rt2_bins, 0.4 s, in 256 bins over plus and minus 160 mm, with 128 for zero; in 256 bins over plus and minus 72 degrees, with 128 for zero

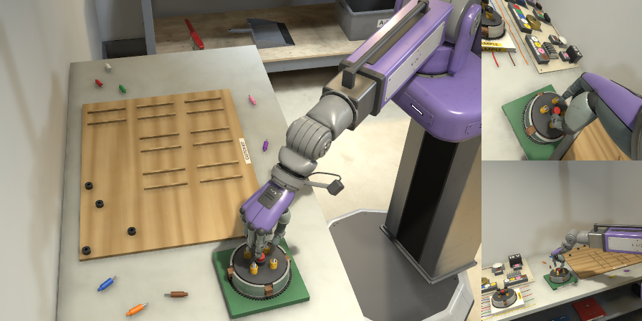R 632 281 969, 0 0 -100, 96 28 0, 14, tips 15 25 122, 15 71 123, 6 36 87, -8 31 78, -18 32 70. Base. Camera 997 916 1847, -32 -67 -67, -90 43 0

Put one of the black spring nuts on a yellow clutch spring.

0 183 65 136 128 127 127 218 128 128 128 128 128 128 128 128 128 128 128 128 128 128 128 128 128 128
